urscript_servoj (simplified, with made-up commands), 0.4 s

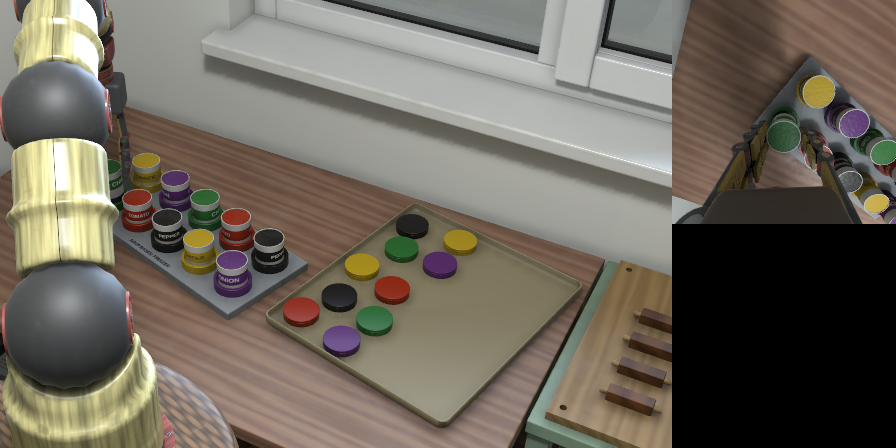R joints -55 51 21 53 0 55 10, 468 631 95, 0 -1 -100, 71 -71 0, 49. Torso joints 282. Base. Camera -318 -705 1117, 57 56 -60, 71 -70 2
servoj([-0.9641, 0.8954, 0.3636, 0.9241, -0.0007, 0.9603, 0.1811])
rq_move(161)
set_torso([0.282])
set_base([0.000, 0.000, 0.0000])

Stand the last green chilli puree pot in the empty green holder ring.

servoj([-0.9610, 0.9291, 0.3611, 0.9040, 0.0077, 0.9567, 0.1732])
rq_move(166)
set_base([0.000, 0.000, -0.0001])
